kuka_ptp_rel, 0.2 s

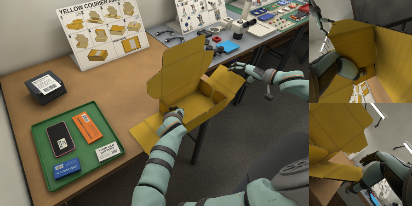R joints 1 32 -15 126 6 -41 39, 477 -215 99, 63 7 -77, 75 22 63, 73, tips 13 -3 104, 18 82 105, 4 82 105. L joints 32 46 -49 106 30 -28 -33, 523 109 38, 83 -1 -56, 0 100 -1, 0, tips 12 -33 103, 18 -42 105, 4 -42 104. Torso joints 230. Base. Camera 117 458 647, 57 -40 -72, -57 -82 0

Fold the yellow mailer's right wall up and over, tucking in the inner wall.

R: PTP_REL {A1 1.97, A2 -3.90, A3 -0.61, A4 3.44, A5 -1.15, A6 -5.64, A7 0.29}
R: GRIP(77.1)
R: SET_thumb({thumb_x 0.0, thumb_y -2.7, thumb_z -0.6})
R: SET_index({index_x 0.1, index_y 2.7, index_z 0.0})
R: SET_middle({middle_x 0.0, middle_y 2.6, middle_z 0.0})
